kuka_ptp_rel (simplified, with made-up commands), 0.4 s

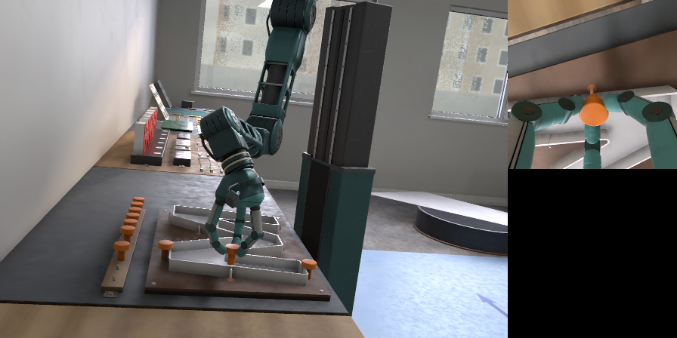R joints -47 18 88 37 -91 113, 321 351 83, 2 0 -100, 49 -87 1, 24, tips 0 -19 151, 19 11 151, -17 10 152. Torso joints 808. Base. Camera 673 1214 422, -39 -90 -19, -92 38 11

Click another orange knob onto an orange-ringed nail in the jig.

PTP_REL {A1 -0.38, A2 0.00, A3 -0.59, A4 -0.35, A5 0.19, A6 -0.42}
GRIP(8.9)
SET_thumb({thumb_x 0.0, thumb_y -7.1, thumb_z 8.0})
SET_index({index_x 8.0, index_y 5.0, index_z 12.0})
SET_middle({middle_x -8.0, middle_y 5.0, middle_z 13.0})
